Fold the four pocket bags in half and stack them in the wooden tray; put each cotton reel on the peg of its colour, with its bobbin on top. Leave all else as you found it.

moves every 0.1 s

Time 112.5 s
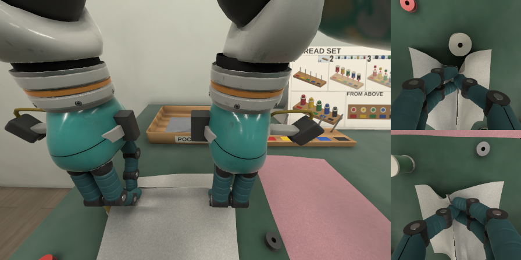C532 R513546286500600506499506400000t500497646i512504646m488505647e587495281 L475546286500600505501495600000t500505646i512494647m488495647e409455288 E503532

R500487500 L500487500
R500488500 L500487500
R500488500e498497502 L500487500
R500487500 L499487500
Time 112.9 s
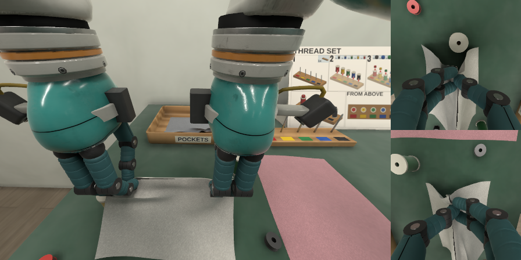C532 R513541286500600505499505400000t500497646i512504646m488505647e587492282 L475541286500600505501495600000t500505646i512494647m488495647e408451287 E503532

R501487500 L499487500
R501486501e500484504 L500486501
R500486503e501477506 L500486503
R501485506e500479505 L500485506
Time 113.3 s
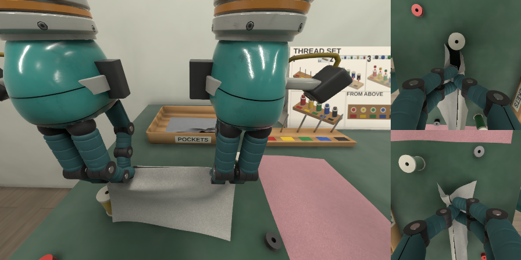C532 R513535287500600506499506400000t500497646i512504646m488505647e587486283 L475535287500600505501495600000t500505646i512494647m488495647e406447285 E503532

R501485508 L500485509
R501484510 L500484510
R501483510 L500484510
R501483510 L501484510
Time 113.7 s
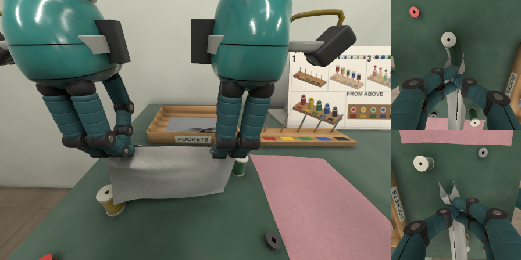C532 R513528291500600505499505400000t500497646i512504646m488505647e587481285 L475528291500600505501495600000t500505646i512494647m488495647e405444284 E503532

R501483510 L500484510e500489496
R501484510 L500484511
R501484511e499482502 L500483510
R501484510e500476503 L500484510
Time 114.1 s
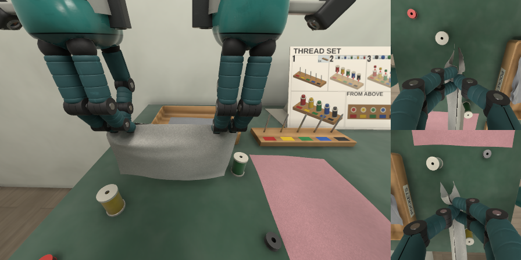C532 R513521296500600505499505400000t500497645i512504646m488505647e587475286 L475521295500600505501495600000t500505646i512494647m488495647e405440282 E503532

R500484510e500479502 L500485510
R501487508 L500487508
R501490506 L500490505
R501496503 L500495503t500474484
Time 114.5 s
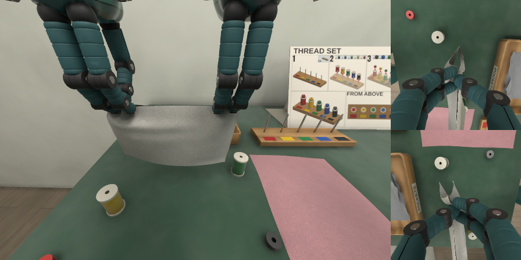C532 R514516298499600505499505400000t500497645i512503646m488505647e587469286 L475516298500600505501495600000t500505646i512494647m488495647e405437281 E503532

R500499501
hold
hold
L500500500
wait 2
R500500501 L500500502
R501500504 L500500504
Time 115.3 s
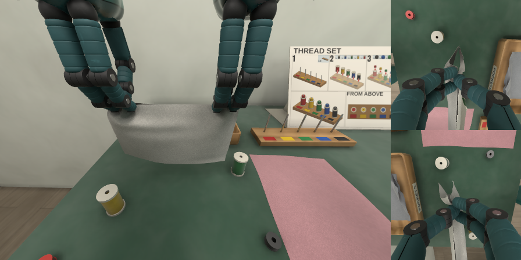C532 R514516299500600505499505400000t500497645i512503646m488505647e587469286 L475515299500600505501495600000t500505646i512494647m488495647e405437281 E503532

R502500510501500499500 L501501509501500500500
R502501516502500499500 L502501515502500500500
R502501521503500500500 L502502522503500500500
R503501525504500500500 L502502526504500500500
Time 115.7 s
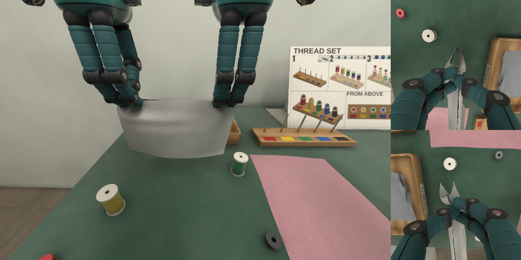C532 R514516305500600508499508400000t500497645i512503646m488505647e586469286 L476516305500600508501492600000t500505646i512494647m488495647e406438282 E503532

R503501527504500500500 L503501527504500500500
R503501528504500500500 L503501527504500500500
R503501528504500500500 L503502527504500500500
R503501527504500500500 L503502528504500500500e508501504
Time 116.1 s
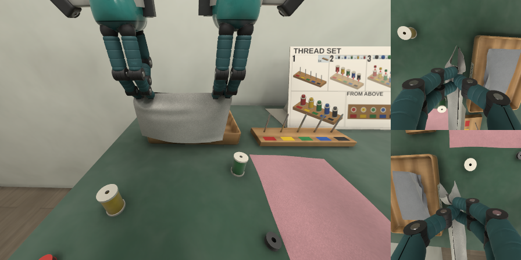C532 R516516317500599513499513401000t500497645i512503646m488505647e585468287 L477517317500599513501487599000t500505646i512494647m488495647e409440285 E503532

R503501527504500500500 L502501528504500500500
R503501527504500500500 L503500527504500500500
R502502527504500500500 L503502527504499500500
R502502528504500500500 L503502527504500499500
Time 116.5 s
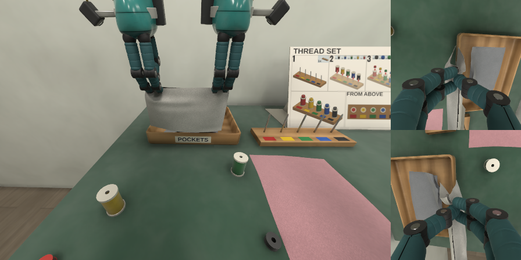C532 R517517329500598518499518402000t500497645i512503646m488505647e584468287 L479517329500598518501482598000t500505646i512494647m488495647e413442287 E503532

R503501527504500500500 L502502527504500499500
R503501527505500500500 L503501527504500500500
R503501527505500500500 L503501528504500500500
R503502527504500500500 L503502527504500500500
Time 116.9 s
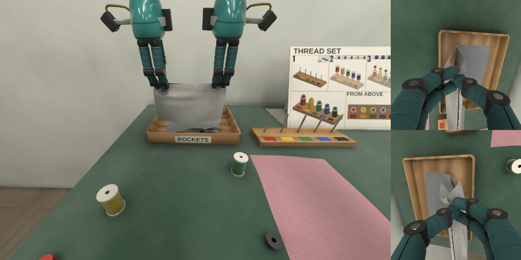C532 R518518340500597524499524403000t500497645i512503646m488505647e581468288 L480518341500597523501477597000t500505646i512494647m488495647e417444289 E503532

R502502526504500500500 L502503526504500500500
R502503525504500500500 L502503524504500500500
R501503522504500500500 L501503522504500500500
R501504521504500500500 L501504521504499500500
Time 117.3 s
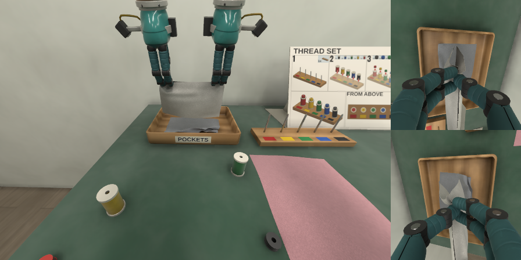C532 R519519351500596529499529404000t500497645i512503646m488505647e577469289 L480519351500596528501472596000t500505646i512494647m488495647e422447291 E503532

R500505519504500500500 L500505520504500500500
R500505519504500500500 L500506519504500500500
R500505519504500500500 L500506519504500500500
R500505519504500500500 L501505519504500500500
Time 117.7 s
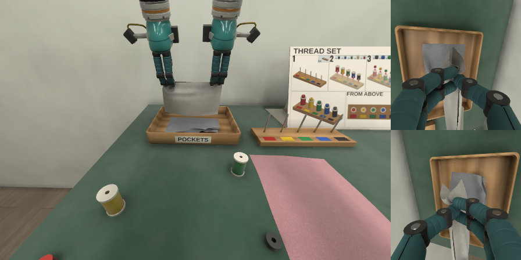C532 R519521359500594533499533406000t500498645i512503646m488505647e573470289 L480521360500594533501467594000t500505646i512494647m488495647e425451293 E503532

R500505520504500500500 L500505519504500500500
R500505519504500500500 L500505519504500500500
R500506519503500500500 L500506519503500499500
R500506519503500500500 L500506519503500499500
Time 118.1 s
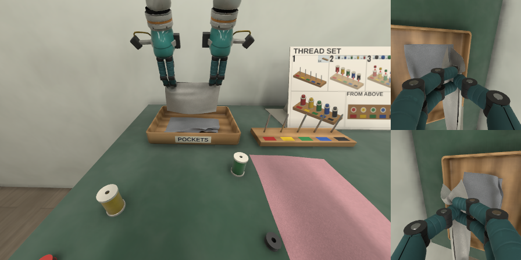C532 R519524368500593538500538407000t500498645i512503646m488505647e568471290 L481523368500593538501462593000t500505646i512494647m488495647e429454294 E503532

R500505519504500500500 L500505519504500500500
R500505518504500500500 L501505518504500500500
R501504516503500500500 L501505515503500500500
R500503513503500500500 L500504513503499500500
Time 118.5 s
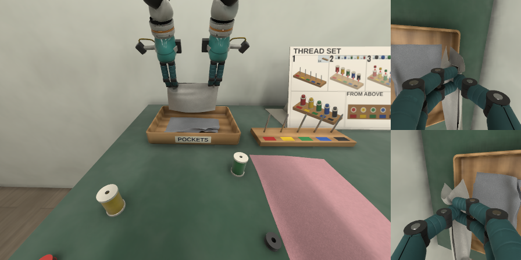C532 R520525372500591542499542409000t500498645i512503646m488505647e562471286 L481525372501591542502458591000t500505646i512494647m488495647e433457292 E503532

R500502508 L500501509
R500501504 L500501504501500500500
hold
hold
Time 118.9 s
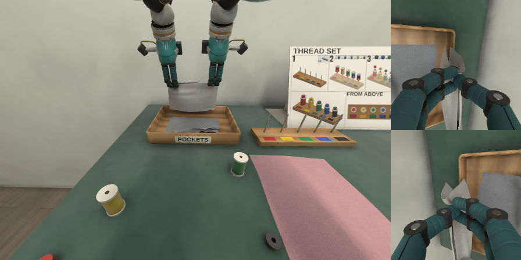C532 R519526378500590543500543410000t500498645i512503646m488505647e560473290 L481526378500590544501456590000t500505646i512494647m488495647e435459295 E503532

hold
hold
hold
hold
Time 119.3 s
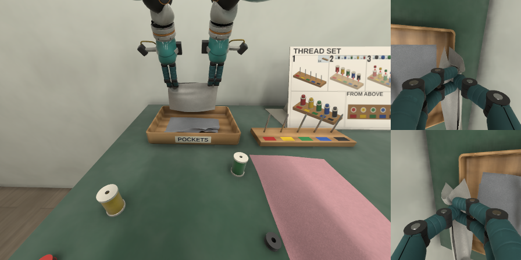C532 R519526378500590544500544410000t500498645i512503646m488505647e560473290 L481526378500590544501456590000t500505646i512494647m488495647e435459295 E503532

hold
hold
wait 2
R500501500
R500502499 L500502499
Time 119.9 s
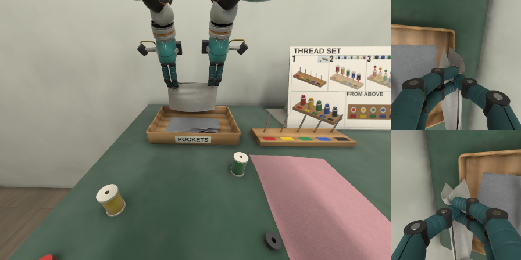C532 R519526378500590544500544410000t500498645i512503646m488505647e560473290 L481526378500590544501456590000t500505646i512494647m488495647e435459295 E503532

R500505498 L500504498
R500507497 L500507497
R500508496 L500509496
R500509495 L500510495
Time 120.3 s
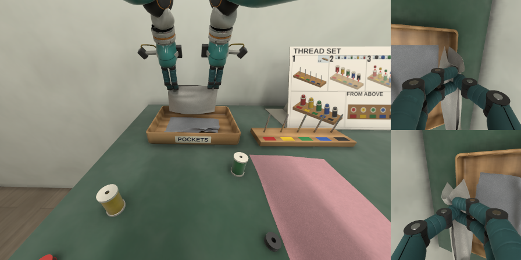C532 R519529377500590544500544410000t500498645i512503646m488505647e561474290 L481529377500590544501456590000t500505646i512494647m488495647e434460295 E503532

R500509494 L500509494e498499500
R500510494 L500509494
R500509494 L500509494
R500510494 L500510494
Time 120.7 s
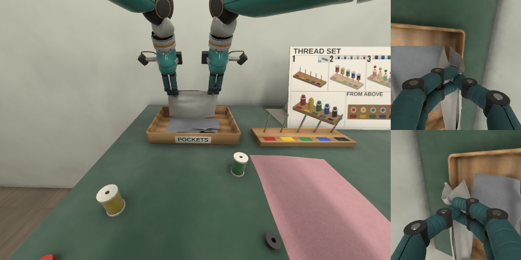C532 R520532370500590544499544410000t500498645i512503646m488505647e564476285 L481532371501590544501456590000t500505646i512494647m488495647e433459292 E503532

R500509494e507501500 L499509494
R500509494 L500509493
R500508493 L500509493
R500509493 L500508493
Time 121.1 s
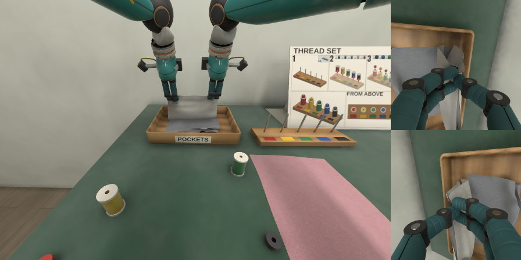C532 R519537372500590544500544410000t500498645i512503646m488504647e567478289 L481537372500590544501456590000t500505646i512494647m488495647e431461295 E503532

R500509493 L500508493
R500508492 L500508493
R500507492 L500508493
R500508492 L500508492
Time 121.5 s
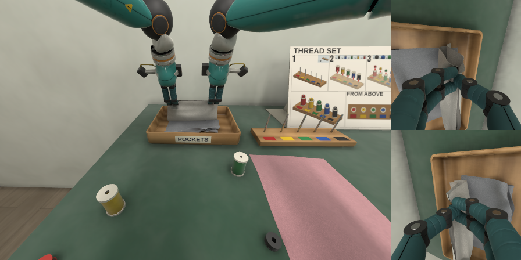C532 R519540368500590544500544410000t500498645i512503646m488504647e570480289 L481540369500590544501456590000t500505646i512494647m488495647e430462295 E503532

R500509493 L499508492
R500508493m500479489 L499508492
R500508492 L500509492
R500508492 L500508492
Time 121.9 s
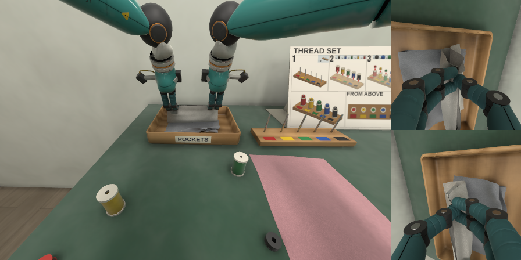C532 R519544365500590544500544410000t500498645i512503646m488504647e572482288 L480544365500590544500456590000t500505646i512494647m488495647e428463295 E503532

R500508492 L500508492
R500507492 L500507492
R499508491 L500507492
R500508491 L500507492
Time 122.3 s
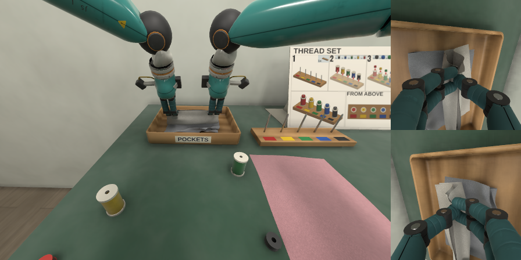C532 R519547361500590544500544410000t500498645i512503646m488504647e574484287 L480547362500590544501456590000t500505646i512494647m488495647e427463294 E503532

R500507492 L500508492
R500507492 L500508491
R500507492 L500507491
R500507491 L499507491
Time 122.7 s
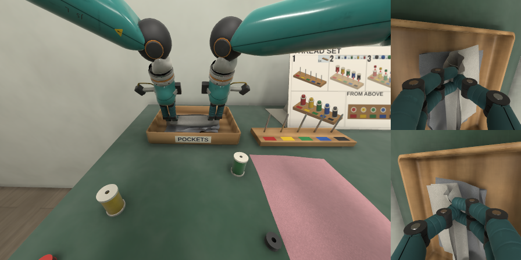C532 R519550358500590544500544410000t500498645i512503646m488504647e576486287 L481550358500590544501456590000t500505646i512494647m488495647e426464294 E503532

R500507491 L500507491
R500507491 L500507491
R500506492 L500505492
R500505494 L500504494e500498500
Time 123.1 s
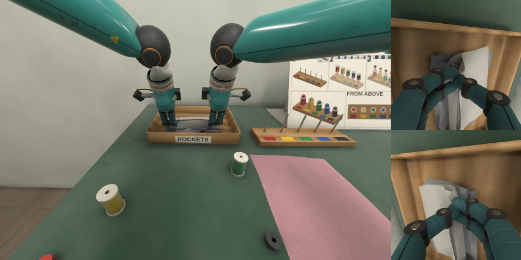C532 R519553354500590544500544410000t500498645i512503646m488504647e578487286 L480553355500590544501456590000t500505646i512494647m488495647e424465294 E503532

R500503496 L500503496
R500502498
L500501499
hold
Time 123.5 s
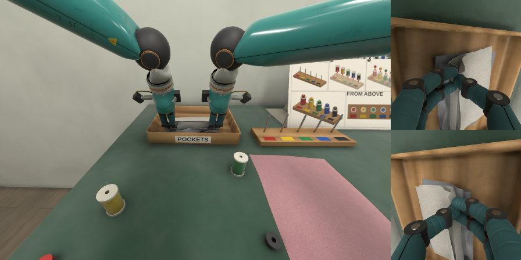C532 R519554353500590544500544410000t500498645i512503646m488504647e579488286 L480554353500590544501456590000t500505646i512494647m488495647e425465294 E503532

hold
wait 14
R500499499 L500500499
R500499497 L500499498
R500499495501501500500 L500498496501500500500
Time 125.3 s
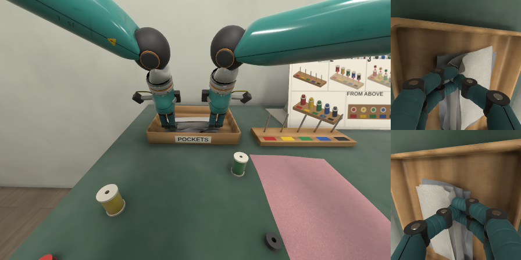C532 R519554352500590544499544410000t500498645i512503646m488504647e579488286 L480554353500590544500456590000t500505646i512494647m488495647e424465294 E503532

R500499494502501500500 L500498494502500500500
R500498493502500500500 L500498492
R500498493 L499498493501500500500
R500498495501500500500 L500498495501500500500
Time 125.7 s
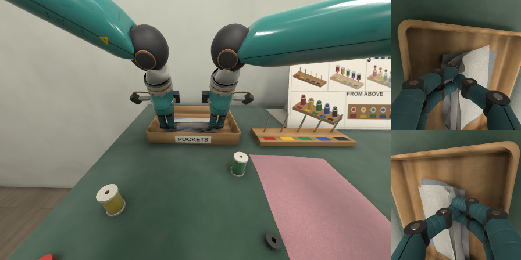C532 R519553350500589546499546411000t500498645i512503646m488504647e581488285 L480553350500589546501454589000t500505646i512494647m488495647e423464294 E503532

R500499497t500523485i500484491m500480489 L500500497501500500500t500475484m500520489
R500499499t500514491i500491495m500488493 L500499499t500484490i500513493m500512493
R500498499t500496497i500506499m500503498 Lt500502497i500498498m500497498
Rt500483500i500516501m500514500 L500498500t500514500i500487500m500487500
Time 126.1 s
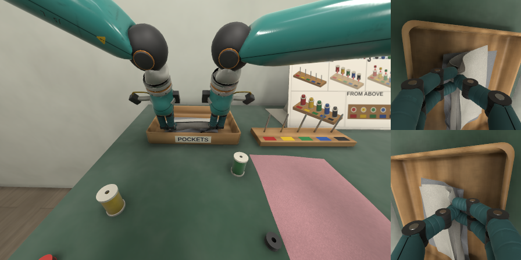C532 R519552349500588547499547412000t500496644i512505645m488505646e582488285 L480552349500588547501453588000t500506644i512493646m488493646e422463294 E503532

Rt500481501i500518501m500516500 Lt500517500i500485500m500485500
Rt500483502i500514502m500515501 Li500486501m500486501
Rt500493501i500506501m500507501 Lt500507500i500494500m500494500
Rm500502500 Lt500501500
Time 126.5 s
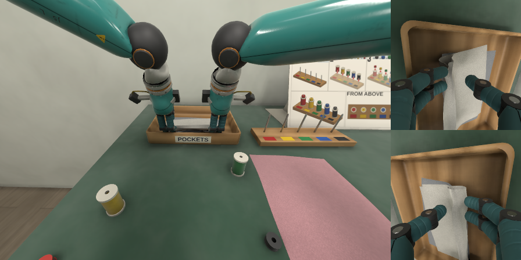C532 R519552349500588547499547412024t500478646i512520647m488520646e582487285 L480552350500588547501453588023t500521645i512482646m488481646e422463293 E503532

Rt500501500
Li500497501m500499500
L500501499
hold
Li500497501
Lm500498501
L500500498i500496501
R500498498m500501501 L500499497
R500496495 L500497495
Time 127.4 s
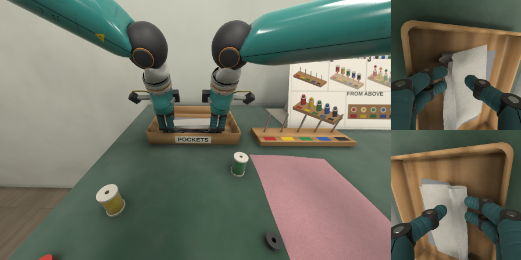C532 R519552348500588547499547412024t500479646i512520647m488520647e582487285 L480552349500588547501453588024t500521645i512480647m488480647e422463293 E503532

R500494492t500499500i500501500m500502500 L500495492t500501500i500495500m500497500
R500492490499500500500 L500493489499500500500
R500490488498500500500t500498500i500503500m500503500 L500490487498500500500t500503500i500494500m500495499
R500488487497500500500t500498500 L500487486497500500500i500494501m500496500
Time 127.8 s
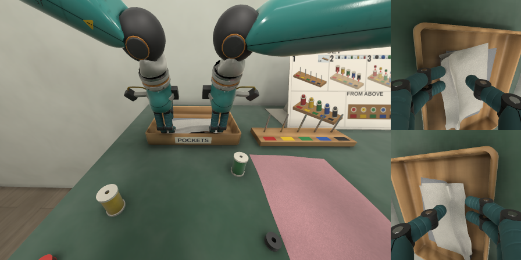C532 R519548344500589545499545411027t500478646i512521647m488522647e584486285 L481548344501589545501455589029t500523645i512476647m488477646e420460293 E503532

R500485485495500500500t500496500i500504500m500503500 L499485485496500500500t500504500i500495500m500496500
R500480484493500500500t500497500 L499479484493500500500i500499500m500499500e496481496
R500475483491500500500t500496500i500503500m500503500 L500475484491500500500t500504500i500499499m500498500
R500472483490500500500i500503500m500503500 L500472484490500501500
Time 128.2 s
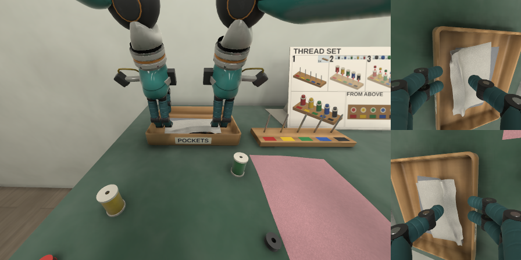C532 R519539336500594535499535406034t500474646i512525647m488525647e586481285 L480539337501594535500465594035t500527645i512474646m488475647e418453291 E503532

R500474483490500500500t500497500i500504500m500504500 L500473482490500501500t500504500i500497500m500496500
R500474484490500500500t500497500m500504500 L500473483490500500500
R500476485491500500500 L499476485491500500500
R500483490494500500500 L499484490494500500500
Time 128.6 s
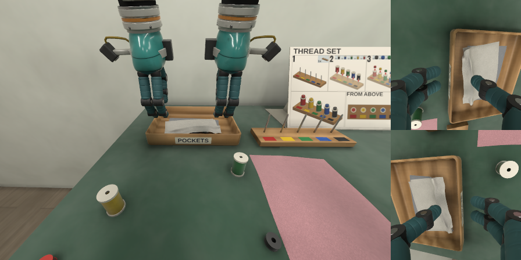C532 R519528330500597523499523403041t500471646i512528647m488529647e586475286 L480528330500597523501477597041t500530645i512471647m488471647e416447289 E503532

R500491494497500500500i500501500 L500491495497500500500
R500497498498500499500
hold
hold
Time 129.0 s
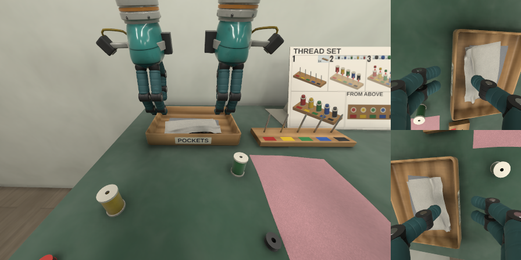C532 R519527329501598521499521402041t500470646i512529647m488529647e586473286 L480527329500598521501479598042t500530645i512471647m488471647e415446289 E503532

L500500500
hold
R502501499 L502500499499500500500
R506501497 L505501497
R514502492499500501500 L514502492499501500500
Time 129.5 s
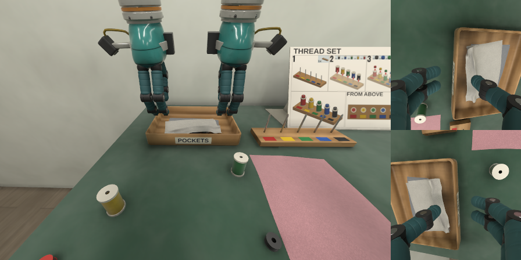C532 R520527328500598520499520402041t500470646i512529647m488529647e587473286 L482527328500598520501480598042t500530645i512471647m488471647e416446289 E503532

R523503487499501501500 L523503487499501500500
R532505482498501500500 L531504483498501500500e525499507
R537506479498502500500 L536505480498501500500
R539505478497502500500 L538505479498502500500
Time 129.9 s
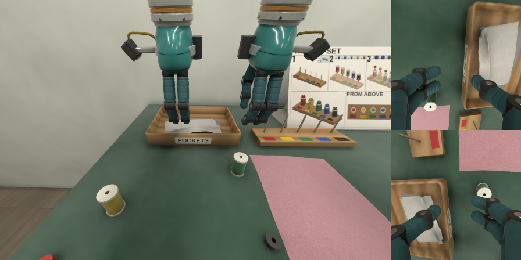C532 R534529320500598518497518402041t500470646i512529647m488529647e600474280 L496529321501598518503482598042t500530645i512471647m488471647e426446292 E503532

R539505477 L538505479498502500500
R539506477497501500500 L538505479497501500500
R539506478497502500500 L538505479497501500500
R539506478497502500500e532492471 L538505479498502500500
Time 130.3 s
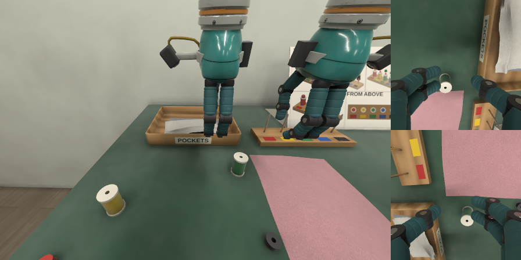C532 R551532310500599515495515401041t500470646i512529647m488529647e615474269 L512531312501599514505486599042t500530645i512471647m488471647e440448294 E503532

R539506477497502500500 L538505478498502500500
R538506478 L537506478497502500500
R537507478498501500500 L536507479
R534510480498501500500 L534510481498501500500
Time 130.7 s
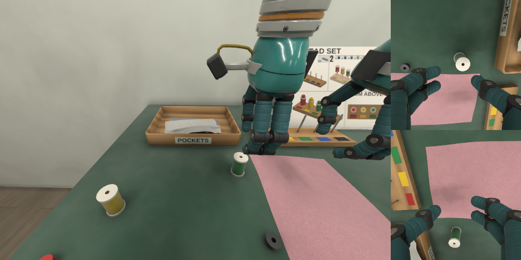C532 R567534300501599512493512401041t500470646i512529647m488529647e628470255 L528534303501599511507489599042t500530645i512471647m488471647e455451294 E503532

R531514482498501500500 L531513482
R527518484 L526517483
R523519485 L523520485
R519521487 L520521486
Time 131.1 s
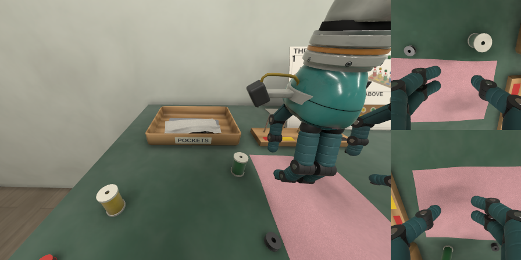C532 R578542293501599510492510401041t500470646i512529647m488529647e634468243 L539542296500599510508490599042t500530645i512471647m488471647e467457292 E503532

R516521489 L516521489
R511522492 L510522493
R506522496 L505522496
R502519499 L502519499
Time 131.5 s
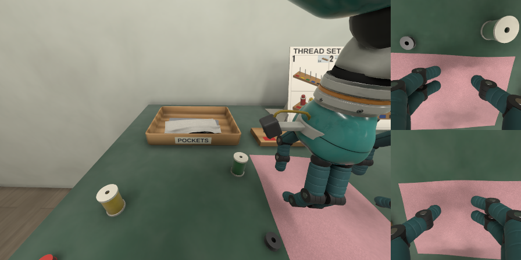C532 R582550286501599510491510401041t500470646i512529647m488529647e636469234 L543550289501599510509490599042t500530645i512471647m488471647e473462286 E503532

R500515500 L501515500
R500510500 L500510500
R500506500 L500506500
hold
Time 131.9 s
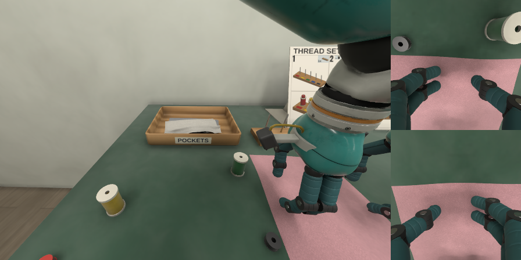C532 R583555290501599510492510401041t500470646i512529647m488529647e636473239 L543555293501599510508489599042t500530645i512471647m488471647e474466289 E503532

hold
hold
R500501500 L500501500
R500503499 L500503501
R501506499 L500506502
